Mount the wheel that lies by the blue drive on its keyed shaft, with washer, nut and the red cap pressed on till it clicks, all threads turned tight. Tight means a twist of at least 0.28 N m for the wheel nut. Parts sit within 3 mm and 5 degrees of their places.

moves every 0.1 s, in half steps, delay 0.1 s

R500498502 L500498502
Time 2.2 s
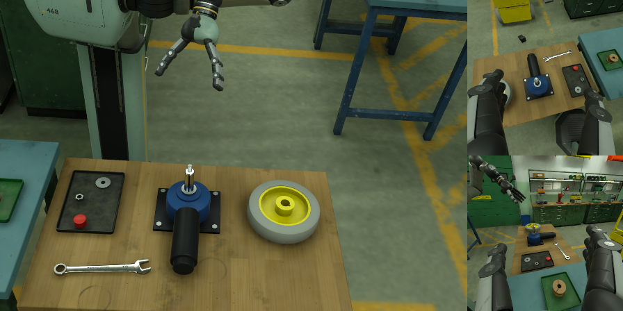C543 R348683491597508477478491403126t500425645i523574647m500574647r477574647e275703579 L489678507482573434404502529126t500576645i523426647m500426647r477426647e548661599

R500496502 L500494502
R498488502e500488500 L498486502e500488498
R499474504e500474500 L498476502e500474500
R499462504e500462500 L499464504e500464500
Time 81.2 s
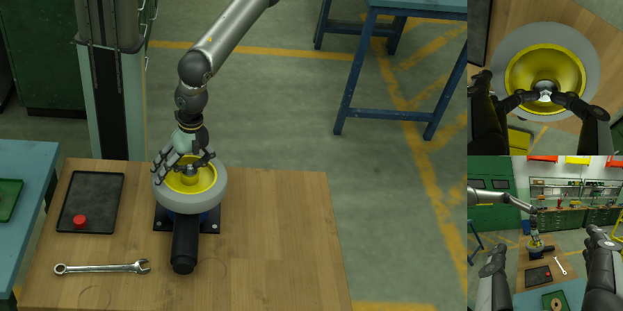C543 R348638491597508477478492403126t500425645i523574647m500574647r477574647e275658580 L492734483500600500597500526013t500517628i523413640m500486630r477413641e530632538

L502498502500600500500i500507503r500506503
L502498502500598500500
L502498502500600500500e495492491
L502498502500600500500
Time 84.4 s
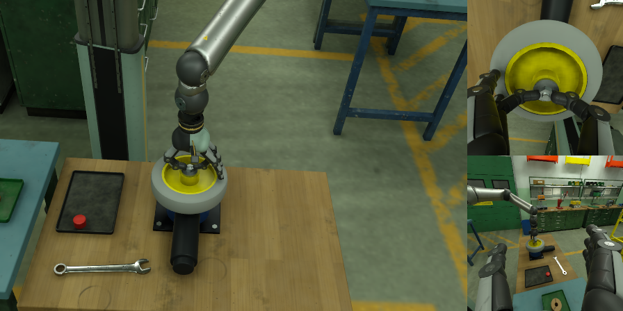C543 R348639491597508477478492403126t500425645i523574647m500574647r477574647e275658580 L492734483500600501400500491014t500517629i523422645m500486631r477422645e529626536

Lt500496498m500508497
L500498500498498500500t500501500m500500501
L500498500498494500500m500499500
L500498502500486500500t500501500
L500498502500474500500t500501500m500499499
L500498500500452500500t500503500i500498499m500497500r500498499
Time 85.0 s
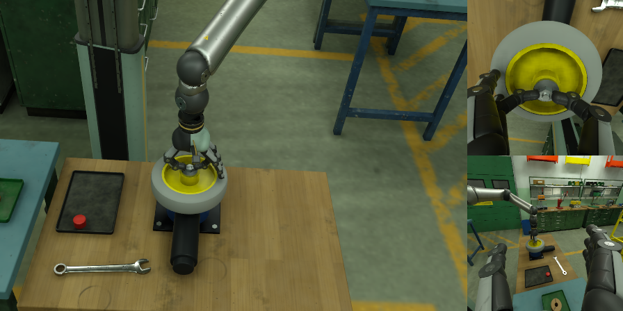C543 R348638491597508477478492403126t500425645i523574647m500574647r477574647e275658580 L492734483500600500401500485016t500519629i523422645m500484631r477422645e529626536

L500498502498434500500t500505500i500491496m500494499r500491495
L498498502498428500500t500505500i500487493m500495500r500486492
L498498502500430500500t500502500i500483490r500486492
L498498502500430500500i500485490m500499500r500487492
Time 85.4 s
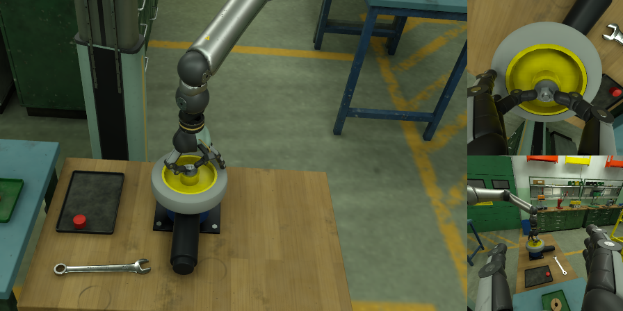C543 R348639490597508477478492403126t500425645i523574647m500574647r477574647e275658580 L492734483500600500417500444024t500522629i523415642m500480631r477415641e530627537

L498498502500432500500t500499500i500488491r500489492
L498498502498438500500i500493494r500492493
L500500502500448498500e495496495
L500498502500470500500i500498498r500496496
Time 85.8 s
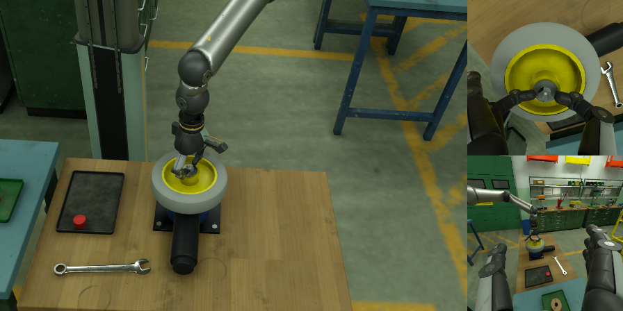C543 R348639490597508477478492403126t500425645i523574647m500574647r477574647e275658580 L492734483499600500455500411026t500523628i523400631m500479631r477401632e530628538

Lr500498498
Li500499499
hold
Lt500499500m500502500r500495496
L499498504500500498500t500495500m500505500
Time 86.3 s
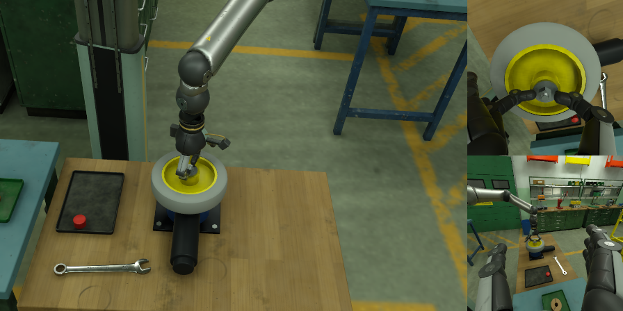C543 R348639491597508477478492403126t500425645i523574647m500574647r477574647e275658580 L492734483499600500468500405025t500522629i523398629m500479631r477403634e530628537

L497498505500502498500
L496498503500506498500m500505500
L498498502500508500500t500497500m500505500
L500498502500514500500t500502500m500501499
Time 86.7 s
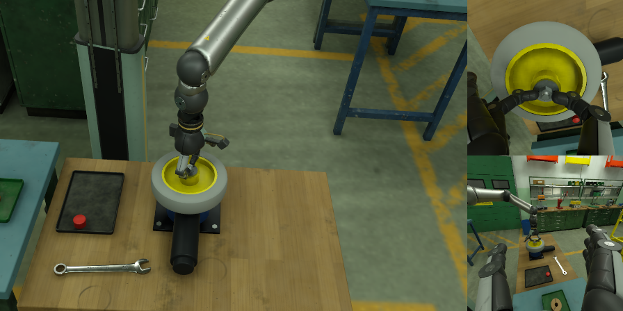C543 R348638491597508477478492403126t500425645i523574647m500574647r477574647e275658580 L492734483501600500466500406017t500519629i523398629m500484631r477399630e529628537

L500498502500520500500t500496497i500501501m500510494r500501500
L498500502500526500500t500490494i500503503m500518488r500503503
L498500502500530500500t500485490i500505505m500524483r500506505
L498500502500534500500t500486491i500506505m500523484r500507505
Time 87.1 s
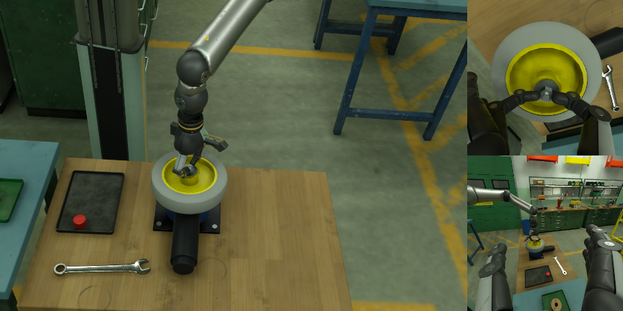C543 R348638491597508477478492403126t500425645i523574647m500574647r477574647e275658580 L492734483501600500453501412015t500518628i523398630m500486630r477401632e529628537

L498500502500534500500t500484491i500506505m500525484r500507505
L500500502500534500500i500506505r500507505
L500502502500536500500i500507505r500507504
L502504502500536500500i500507505m500526483r500507504
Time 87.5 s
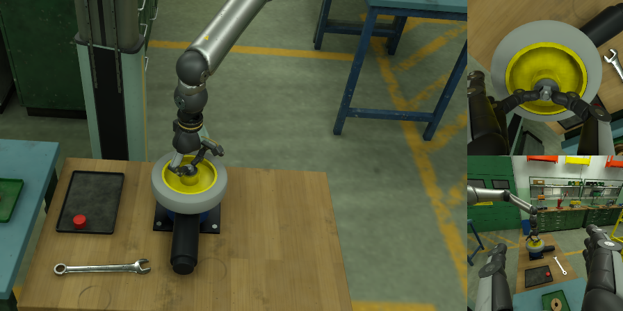C543 R348638491597508477478492403126t500425645i523574647m500574647r477574647e275658580 L491734483501600500433500426015t500518628i523405635m500485630r477409638e529627537

L502504500500536500500
L504504499500534500500i500506504r500506503
L502502500500534500500
L502502500500536500500r500505502
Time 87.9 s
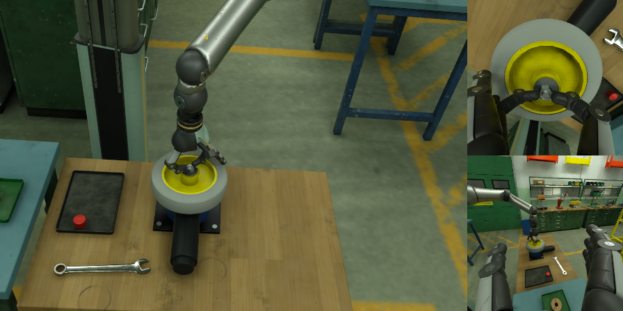C543 R348638491597508477478492403126t500425645i523574647m500574647r477574647e275658580 L491734484501600500416500446015t500518628i523412640m500485630r477416642e530627537

L502502500500536502500r500504502
L500502502500534500500
L500502502500534500500
L500502502502534500500e492492489
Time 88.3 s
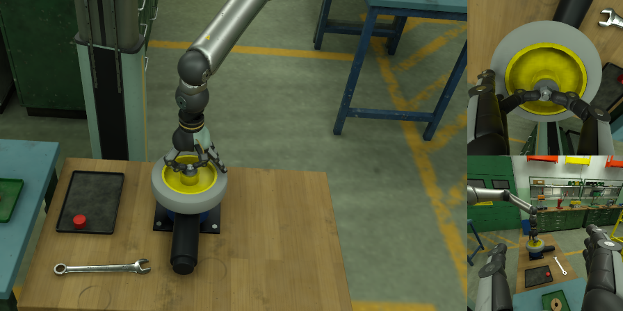C543 R348638491597508477478492403126t500425645i523574647m500574647r477574647e275658580 L492734483500600499405500470013t500517628i523415642m500486630r477421645e530627537

L500502502502532500500
L500502502500520500500
hold
hold
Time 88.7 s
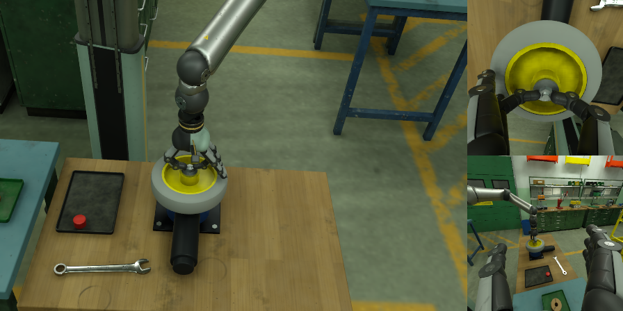C543 R348638491597508477478492403126t500425645i523574647m500574647r477574647e275658580 L492734483500600500401500490013t500517628i523415642m500486630r477422645e529626537

L498500502t500488493m500519488
Lt500496498m500507497
L498498502500500500500t500501500m500501500
L498498502500496500500m500499500
L498498502500488500500t500502500
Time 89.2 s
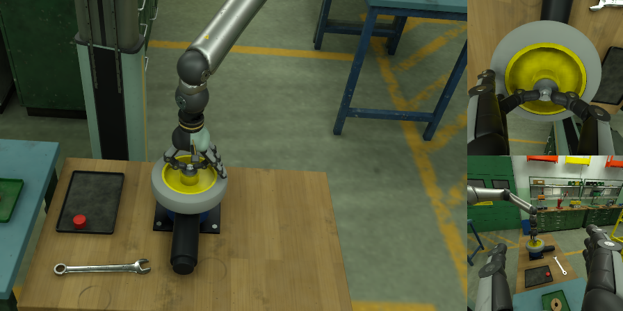C543 R348638491597508477478492403126t500425645i523574647m500574647r477574647e275658580 L492734483500600500401500489015t500518628i523415642m500485631r477422645e529626537

L498498502500476500500m500499500
L500498502500452500500t500504500m500498500
L500498502500432498500t500504500i500494496m500495499r500492496
L498498502500426498500i500491494m500495499r500486492
